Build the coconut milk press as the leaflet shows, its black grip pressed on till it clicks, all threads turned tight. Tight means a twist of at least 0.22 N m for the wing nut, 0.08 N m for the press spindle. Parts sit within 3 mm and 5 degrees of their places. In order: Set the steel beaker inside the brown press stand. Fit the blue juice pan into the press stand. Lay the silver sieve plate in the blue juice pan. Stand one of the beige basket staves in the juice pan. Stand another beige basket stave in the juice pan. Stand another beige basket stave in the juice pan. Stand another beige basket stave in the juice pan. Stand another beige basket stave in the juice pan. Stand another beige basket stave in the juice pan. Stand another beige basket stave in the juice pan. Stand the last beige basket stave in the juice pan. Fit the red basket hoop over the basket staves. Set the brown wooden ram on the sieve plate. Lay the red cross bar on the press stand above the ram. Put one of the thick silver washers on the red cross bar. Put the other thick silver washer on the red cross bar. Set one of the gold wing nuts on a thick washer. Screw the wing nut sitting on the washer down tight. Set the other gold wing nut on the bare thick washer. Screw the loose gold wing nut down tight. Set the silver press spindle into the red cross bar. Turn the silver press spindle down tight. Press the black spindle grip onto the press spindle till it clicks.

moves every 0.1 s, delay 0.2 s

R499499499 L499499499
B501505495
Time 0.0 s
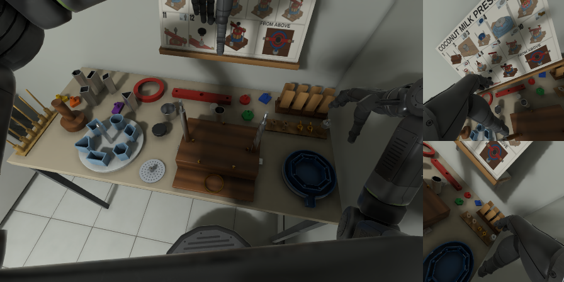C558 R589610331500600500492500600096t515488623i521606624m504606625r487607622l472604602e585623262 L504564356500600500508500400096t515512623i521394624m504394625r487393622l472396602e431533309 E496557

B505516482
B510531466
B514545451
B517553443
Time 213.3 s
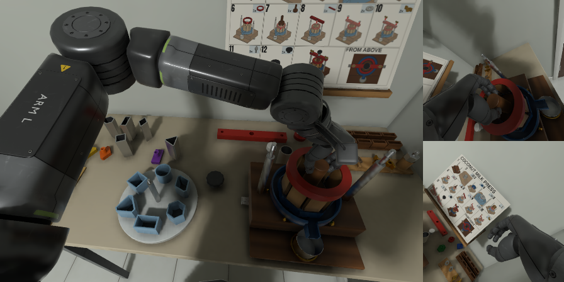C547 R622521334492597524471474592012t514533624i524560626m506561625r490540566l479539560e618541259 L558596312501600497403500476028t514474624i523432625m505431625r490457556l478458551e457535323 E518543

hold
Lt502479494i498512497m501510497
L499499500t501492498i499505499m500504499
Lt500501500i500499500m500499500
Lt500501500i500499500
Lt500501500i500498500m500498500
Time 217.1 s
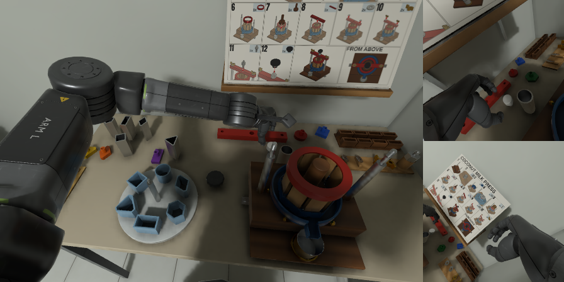C547 R622521334492597524471474592012t514533624i524560626m506561625r490540566l479539560e618541258 L540619360523597504456514411048t515485624i523422625m506422625r490460566l479461559e442555326 E518543

L489525533502484496500e511522498
L492520526502488497500e511517498
L494513518502492498500
L496507510502495499500
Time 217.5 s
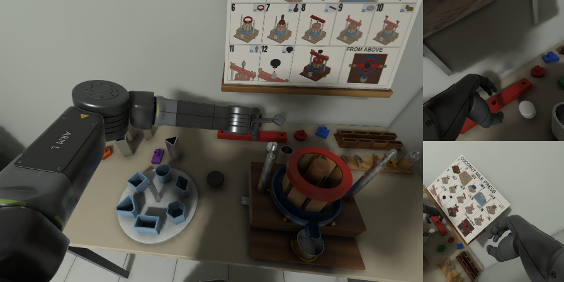C547 R622521334492597524471474592012t514533624i524560626m506561625r490540566l479539560e618541258 L536631376527595513480519404048t515485624i523422625m506422625r490460566l479461559e445566325 E518543

L497502504501497499500
hold
hold
hold
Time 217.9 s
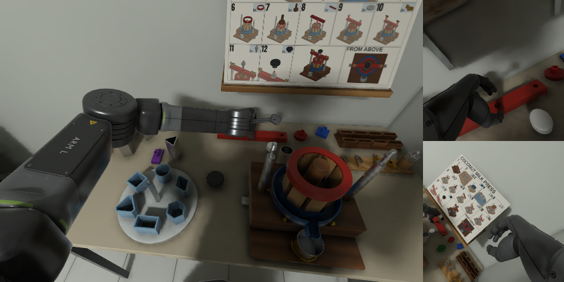C547 R622520334492597524471474592012t514533624i524560626m506561625r490540566l479539560e618541258 L535635381528595517489521403048t515485624i523422625m506422625r490460566l479461559e447569325 E518543

L499504499
L499510499
L499513499
L499510499
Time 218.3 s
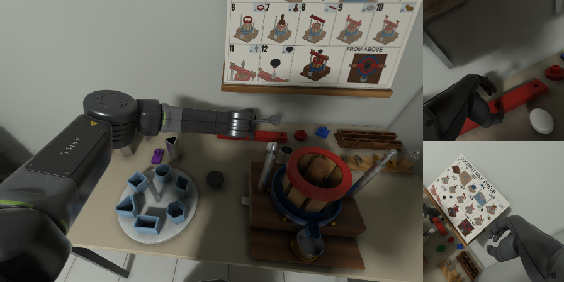C547 R622520334492597524471474592012t514533624i524560626m506561625r490540566l479539560e618541258 L535637381528595517489521403048t515485624i523422625m506422625r490460566l479461559e447570325 E518543

L499506499
hold
hold
Lt500497500i500503500m500502500
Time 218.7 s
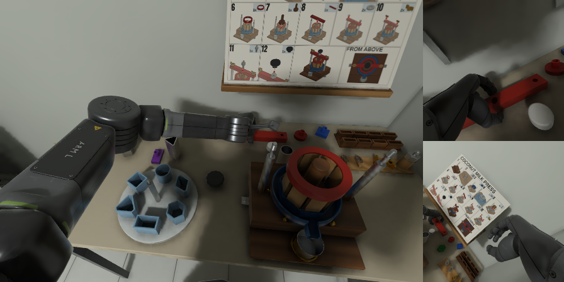C547 R622520334492597524471474592012t514533624i524560626m506561625r490540566l479539560e618541258 L535640381528595517489521403048t515485624i523422625m506422625r490460566l479461559e448573324 E518543

Lt500492500i500508500m500508500
Lt500488500i500512500m500511500
Lt500489500i500512500m500511500
Lt500495500i500505500m500505500
Lt500495499i500504499m500502499
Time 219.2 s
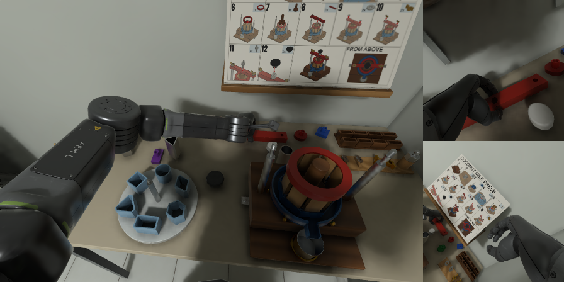C547 R622521334492597524471474592012t514533624i524560626m506561625r490540566l479539560e618541258 L535641381528595517489521403032t515477624i524430626m506430625r490460566l479461559e448573324 E518543

Lt501481495i499510497m499507497r500500498l500499498
Lt503469489i498516495m499514494r500500497l501500497
Lt503466487i498518494m499515493l501499497
Lt503465487i497520494m499517493r500500497l501499497
Lt503466487r500500497
